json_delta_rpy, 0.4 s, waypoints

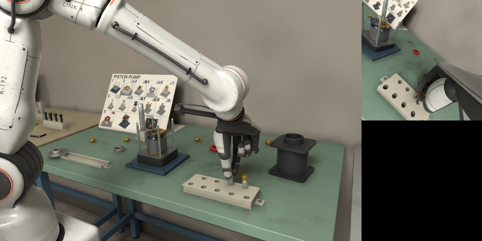R 478 -324 69, 1 0 -100, 99 15 1, 5, tips 22 53 176, 33 77 178, 9 81 178, -14 57 88, -30 57 78. Base. Camera -209 -585 432, 82 49 -28, 50 -86 -5

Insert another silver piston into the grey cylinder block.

{"arm": {"position": {"x": 1.0, "y": 2.9, "z": 50.7}, "rotation": {"roll": -0.1, "pitch": -0.2, "yaw": -0.4}, "grip": 0.00, "thumb": {"thumb_x": -0.1, "thumb_y": 6.7, "thumb_z": -1.8}, "index": {"index_x": -1.0, "index_y": -4.0, "index_z": -1.4}, "middle": {"middle_x": -0.1, "middle_y": -4.6, "middle_z": -2.5}, "ring": {"ring_x": -0.4, "ring_y": 1.4, "ring_z": -6.3}, "little": {"little_x": 0.0, "little_y": 1.1, "little_z": -3.9}}, "base": {"forward": 0.1, "left": -0.1, "turn_left": 0.0}}
